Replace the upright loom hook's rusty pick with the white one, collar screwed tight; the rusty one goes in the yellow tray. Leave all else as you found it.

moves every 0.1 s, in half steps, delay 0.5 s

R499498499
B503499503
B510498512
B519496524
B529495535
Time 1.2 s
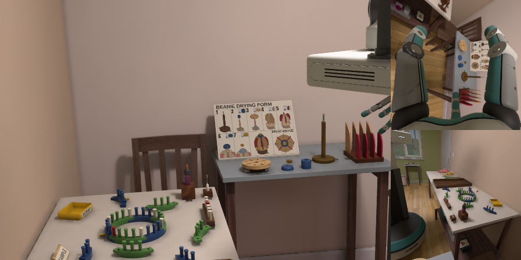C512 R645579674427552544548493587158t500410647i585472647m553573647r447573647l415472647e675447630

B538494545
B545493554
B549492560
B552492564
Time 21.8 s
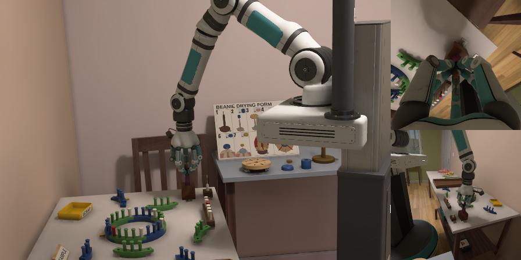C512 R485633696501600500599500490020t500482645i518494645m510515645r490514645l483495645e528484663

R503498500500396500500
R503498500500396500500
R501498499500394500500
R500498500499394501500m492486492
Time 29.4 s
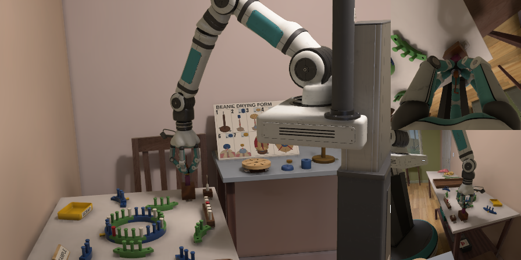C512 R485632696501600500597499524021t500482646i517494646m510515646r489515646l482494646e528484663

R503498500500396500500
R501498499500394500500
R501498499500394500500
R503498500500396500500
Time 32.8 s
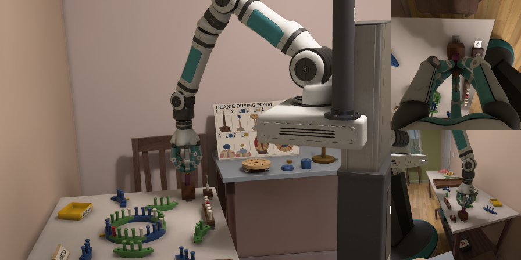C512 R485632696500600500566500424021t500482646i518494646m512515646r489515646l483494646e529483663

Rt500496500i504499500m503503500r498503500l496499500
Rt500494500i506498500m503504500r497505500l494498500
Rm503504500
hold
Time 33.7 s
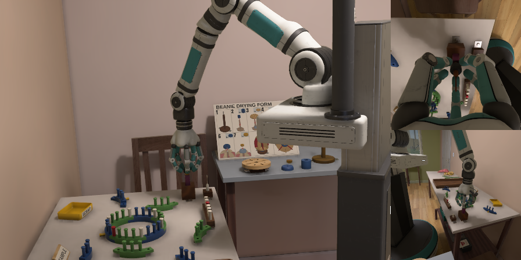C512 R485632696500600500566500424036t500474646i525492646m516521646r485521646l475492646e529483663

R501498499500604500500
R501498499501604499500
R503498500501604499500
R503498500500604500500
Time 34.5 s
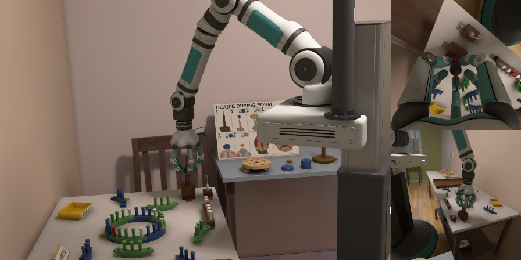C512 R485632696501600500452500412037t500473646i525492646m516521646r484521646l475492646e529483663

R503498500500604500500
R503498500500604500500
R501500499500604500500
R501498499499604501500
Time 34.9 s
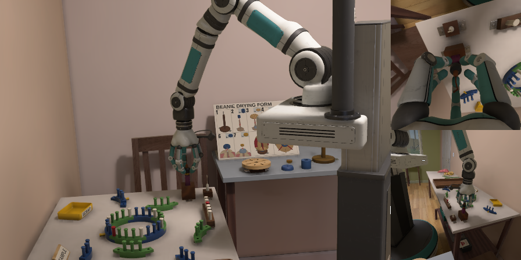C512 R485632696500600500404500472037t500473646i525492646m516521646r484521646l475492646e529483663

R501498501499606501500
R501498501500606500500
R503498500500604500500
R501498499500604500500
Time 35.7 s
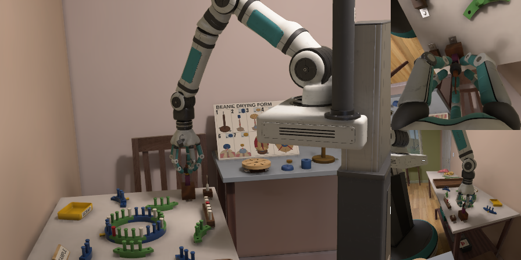C512 R485632696500600500472500596037t500473646i525492646m516521646r484521646l475492646e529483663

R500498500500604500500
R500498500500604500500
R503498500500604500500
R503498500501604501500
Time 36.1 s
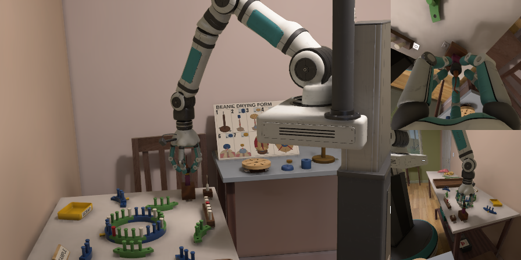C512 R485632696500600500548500587037t500473646i525492646m516521646r484521646l475492646e529483663

R503498500501602501500i499500500m499500500r500499500
R501498499500588500500t500504500i496501500m497497500r502497500l504501500
R501498499500570500500t500507500i492502500m495494500r505494500l507503500
R501500501500540500500t500509500i496501500m495492500r504495500l509503500
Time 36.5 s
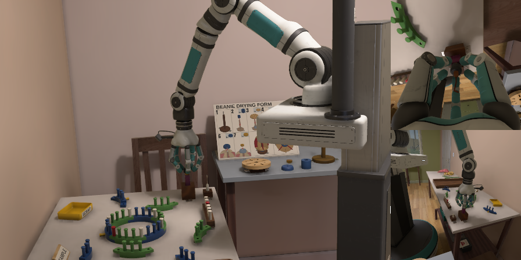C512 R485632696500600500596500528037t500473646i525492646m516521646r484521646l475492646e529483663

Rt500504500i495502500m497496500l504502500
R503498500500502500500t500504500i496502500m498497500r503496500l504501500
R501498499500496500500t500503498i494502497m496495496r504495497l506502497
R501498499500472500500t500508496i488504493m492489493r508489493l512504493
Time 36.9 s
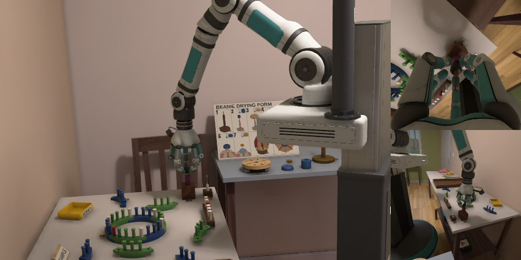C512 R485632696500600500593500463031t500477646i522493647m514519646r486519646l478492646e529483663

R501498499500444500500t500511493i483506489m489485489r510486489l517506489
R503498500500420500500i484505490l516506490
R503498500500404500500m491486490r509487491
R501496501500396500500i485505491
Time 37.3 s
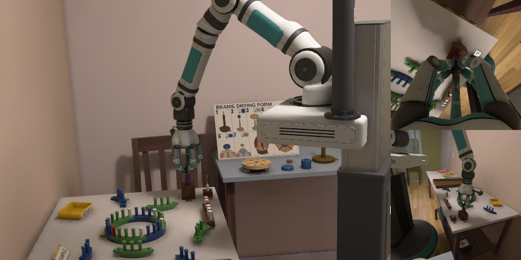C512 R485632696500600500591500458022t500481647i518494647m511516647r489516647l482494647e529483663

R501496501500394500500l515507491
R503498500500396500500
R501498499500396500500
R501498499500394500500
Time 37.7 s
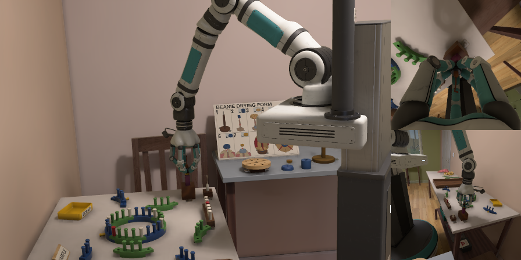C512 R485632696500600500599500512020t500482645i517494646m510515646r489515645l483494646e529483663

R503498500500394500500
R501498501500396500500
R501498501499396501500
R501498499499396501500
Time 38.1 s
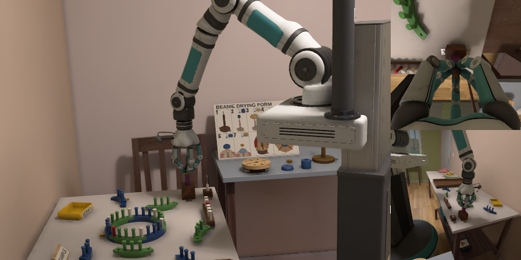C512 R485632696500600500561500579020t500482645i517494646m510515646r489515645l483494646e529483663

R501498499500396500500
R503496500500394500500
R501496501500394500500
R500498500500396500500m492485491
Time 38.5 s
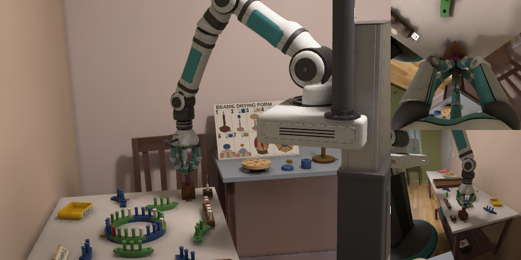C512 R485632696500600500487500599020t500482645i517494646m510515646r489515645l483494646e529483663

R501498499500396500500
R503498500500394500500
R503498500500394500500
R501498499500396500500
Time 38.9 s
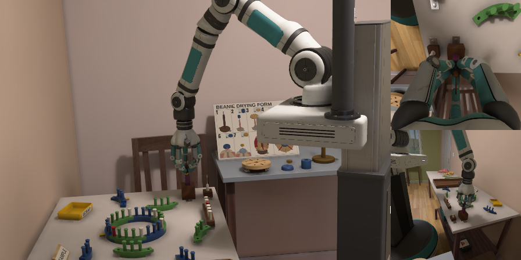C512 R485632696500600500421500561020t500482645i517494646m510515646r489515645l483494646e529483663

R501496499500396500500
R501496499500396500500
R503496500500394500500
R503498500500394500500
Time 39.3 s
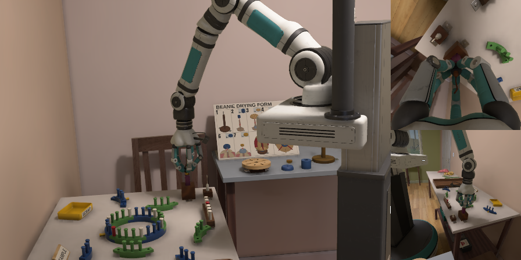C512 R485632696500600500401500487020t500482645i517494646m511515646r490515645l483494646e529483663

R501498501500396500500
R500498500500396500500
R501496499500396500500
R503496500499396501500
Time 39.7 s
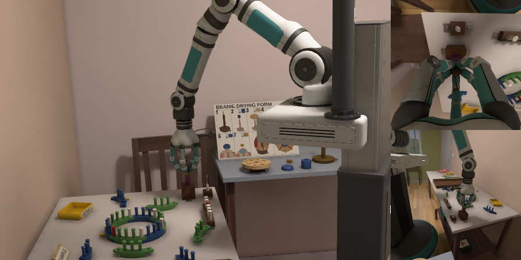C512 R485631696500600500439500420020t500482645i517493646m511515646r490515645l483494646e529483663

R503496500499406501500i486507492m491486491l515507491
R503498500500422500500
R501498499500452500500
R500498500500482500500
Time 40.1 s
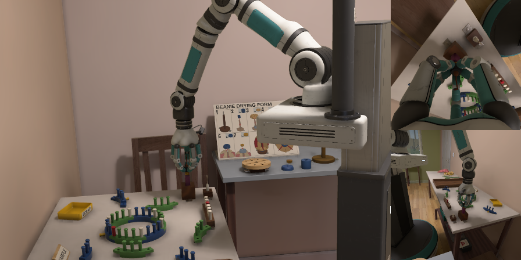C512 R485631696501600500513500401020t500482645i517493646m511515646r490515645l483494646e529483662

hold
hold
R503488500500500500500
R503476500
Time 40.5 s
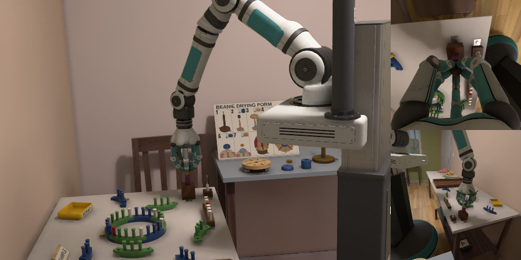C512 R485631695500600500564500423020t500482645i517494646m511515646r490515645l483494646e529483662

R503454500
R501434499
R497422500
R487422498500498500500i485507491r507486491l515507490
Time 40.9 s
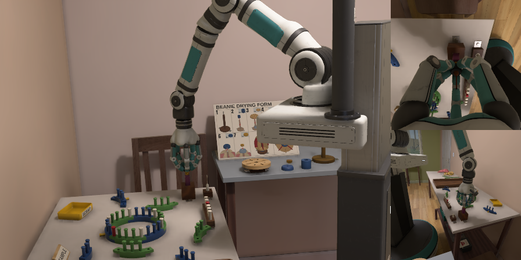C512 R485630696501600500565500424020t500482645i517494646m511515646r490515645l483494646e529482662

R455446495500494500500
R423478491500492500500
R404504489499490499500
R404516489500490500500
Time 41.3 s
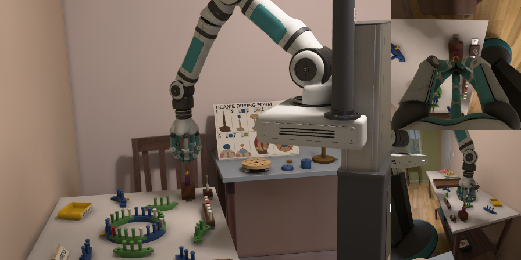C512 R485617696500600500565500424020t500482645i517494646m511515646r490515645l483494646e535474658

R416536489500490503500
R431558492500492503500
R456582496
R480596499500498500500
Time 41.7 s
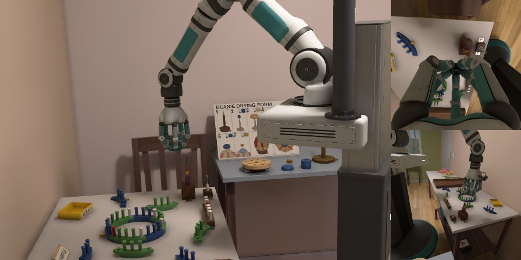C512 R470611694501600500570500428020t500482645i517494646m511515646r489515645l483494645e530477655

R497600500
R503598500
R503590500
R503580500
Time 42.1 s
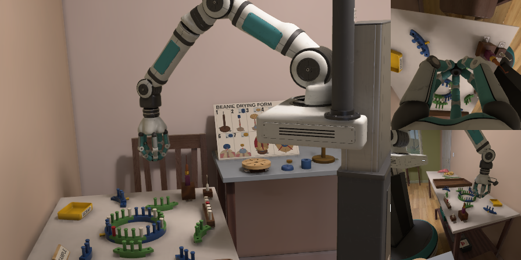C512 R454624692501600500573500432020t500482645i517494646m511515646r489515645l483494645e519490657

R503560500
R503540500
R501522501
R503514500t500507496i489505493m493489493r506490494l511505493
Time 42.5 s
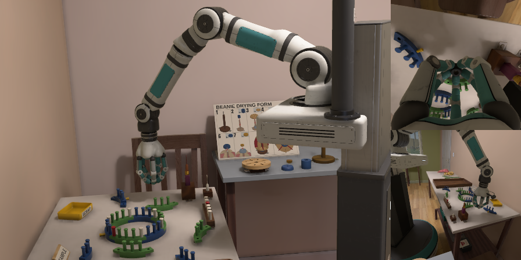C512 R453645692501600500574499433020t500482645i517494646m511515646r489515645l483494645e512506660

R503508500t500502499i496502498m498496498r502497498l504502498
Rt500499500i501500500m501500500r500501500l499500500
hold
R503500500t500499500i501500500m500501500r499500500
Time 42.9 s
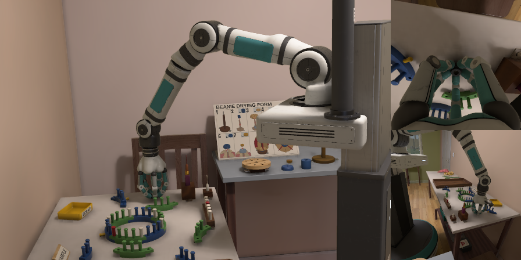C512 R453655692501600500574499433020t500482645i517494646m511515646r489515645l483494645e510514661

Rm500501500r499500500l499500500
Rt500497500i503499500m502502500r498502500l497499500
Rt500494500i506498500m504505500r496505500l494498500
Ri507498500m505506500
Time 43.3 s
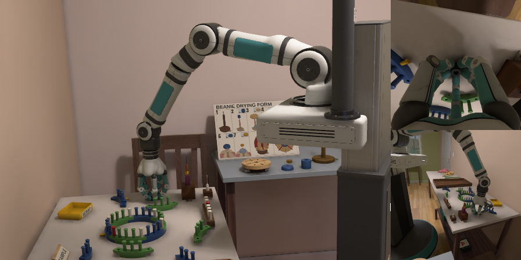C512 R453656692501600500574500433023t500481646i519494646m512516646r489516646l481494646e510514661

Rt500496501m505506501l496499501
Ri502500501m502502501r499502501
Rt500498501
Rl498499501
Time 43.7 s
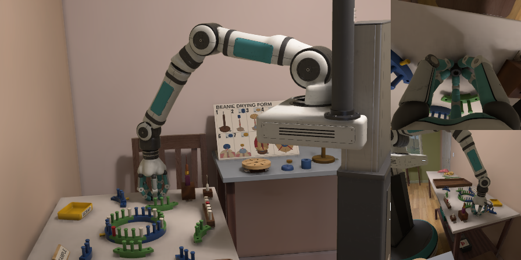C512 R453657692501600500574500433029t500478645i521493646m513518646r487518646l479493646e510515661

hold
Rm499500500
R503498500
R503490500
R501476501
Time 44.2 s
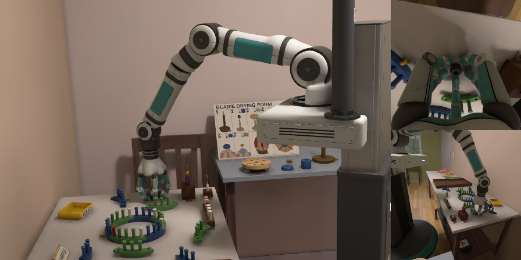C512 R453656692501600500574500433038t500473646i526492647m516522647r484521646l475492646e510514661

R500452500
R500430500
R503410500
R503398500
R503394500
R507394502
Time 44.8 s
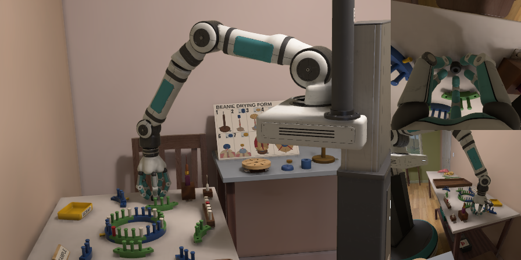C512 R453651692501600500574500433038t500473646i526492647m516522647r484522647l474491647e511510661

R525402504500504500500
R546414507500506500500
R575440509500510500500
R593468511499512499500
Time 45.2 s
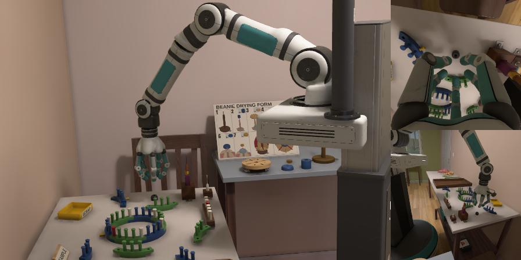C512 R454631692500600500574500433038t500473647i526492647m515522647r484522647l474491647e516495658

R603490513499514499500
R598504511500514500500
R575532509500510500500
R544560504
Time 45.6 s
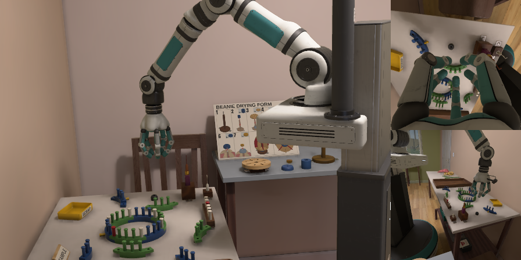C512 R463613693500600501571501429038t500473647i526492647m515522647r484522647l474491647e527480655

R520568501499502499500
R507558499
R503540500
R503524500t500502500i498500500m499498500r501498500l502501500
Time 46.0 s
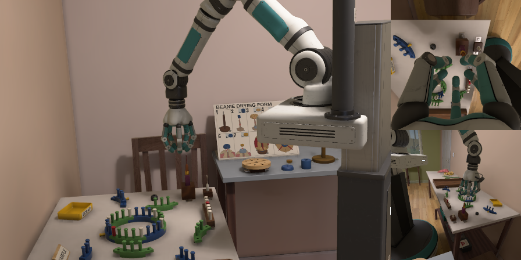C512 R483614695500600500564501423038t500473647i526492647m515522647r484522647l474491647e535473657

R501510501t500505500i495501500m497495500r503496500l505502500
Rt500508500i492503500m495493500r505493500l509503500
R500500500t500510500i490503500m494491500r506491500l510504500
Rt500511500i489504500m494491500r507491500l511504500
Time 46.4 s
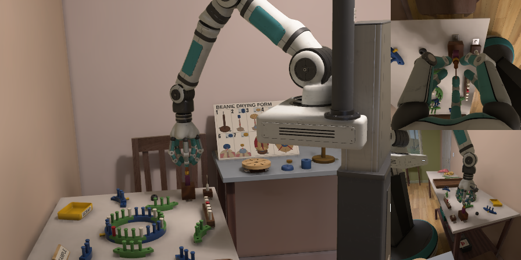C512 R485627696500600500563499422038t500473647i526492647m515522647r484522647l474491647e531480661

R501498499t500505500i494502499m497495499r503495499l506502499
Rt500505500i495502499m497496499r503496499l505501499
Rt500504498i494502497m496495497r504495497l506502497
Rt500501500i498500500m499499500r501499500l502501500
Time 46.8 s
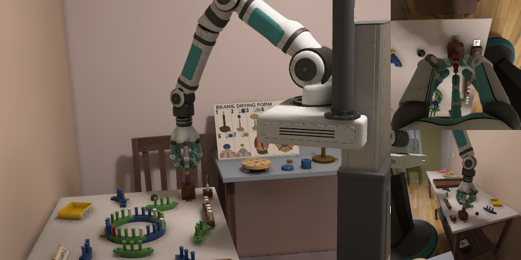C512 R485629696500600500563500422023t500481647i519494647m511516647r489516647l481494647e530481662

Rt500502499i498501499m499498499r501498499l502501499
Rt500505497i493502496m496495496r504494496l507502496
Rt500509495i488504493m493490493r507490493l512504493
R503490500
